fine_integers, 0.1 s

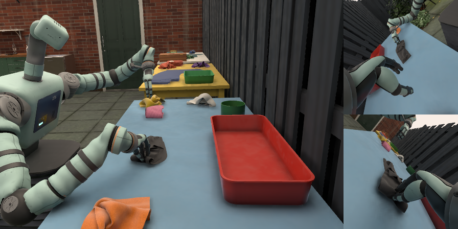R 541 -156 27, 17 37 -92, 37 84 40, 3, tips 12 27 106, 18 42 105, 3 42 107. L 509 254 153, 0 0 -100, -21 98 0, 50, tips 13 -8 105, 18 -71 105, 3 -71 105. Base. Camera 700 -1008 425, -6 96 -29, 100 5 -4
54096,-15552,2653,6112,29274,6144,251,1185,2710,10623,1785,4221,10548,259,4221,10723,50912,25393,15303,-3361,31185,18,4977,1262,-823,10470,1768,-7054,10536,344,-7066,10523,0,0,0

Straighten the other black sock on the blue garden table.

54312,-15447,2587,6110,29304,6180,0,1404,4589,10033,1622,3266,10168,359,3417,10311,51128,25403,15202,-3362,31204,31,4966,1286,-821,10492,1766,-7073,10536,348,-7033,10520,9,-14,2
